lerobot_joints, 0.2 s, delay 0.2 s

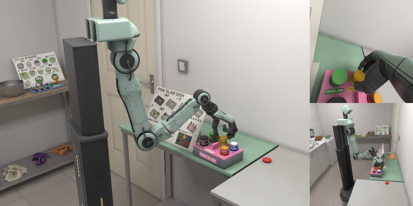R joints 10 5 122 -5 -90 6, 568 -81 111, 0 0 -100, 95 -30 0, 38, tips 20 27 148, 31 85 149, 8 84 150, -14 50 71. Torso joints 702. Base. Camera -447 -1449 891, 39 86 -33, 90 -43 -4
{"j1.pos": 9.7, "j2.pos": 5.2, "j3.pos": 122.0, "j4.pos": -4.6, "j5.pos": -90.3, "j6.pos": 6.1, "grip.pos": 33, "thumb_x.pos": 20.2, "thumb_y.pos": 26.9, "thumb_z.pos": 148.3, "index_x.pos": 30.9, "index_y.pos": 84.5, "index_z.pos": 149.4, "middle_x.pos": 8.1, "middle_y.pos": 84.4, "middle_z.pos": 149.6, "ring_x.pos": -13.8, "ring_y.pos": 49.8, "ring_z.pos": 71.4, "t1.pos": 701.6, "forward.pos": 0.0, "left.pos": 0.0, "turn_left.pos": 0.0}

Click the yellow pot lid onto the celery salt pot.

{"j1.pos": 9.7, "j2.pos": 5.1, "j3.pos": 121.6, "j4.pos": -4.6, "j5.pos": -89.9, "j6.pos": 6.1, "grip.pos": 18, "thumb_x.pos": 23.1, "thumb_y.pos": 64.7, "thumb_z.pos": 135.4, "index_x.pos": 28.6, "index_y.pos": 66.1, "index_z.pos": 144.8, "middle_x.pos": 7.2, "middle_y.pos": 66.1, "middle_z.pos": 142.5, "ring_x.pos": -13.8, "ring_y.pos": 50.8, "ring_z.pos": 69.4, "t1.pos": 701.3, "forward.pos": 0.0, "left.pos": 0.0, "turn_left.pos": 0.0}
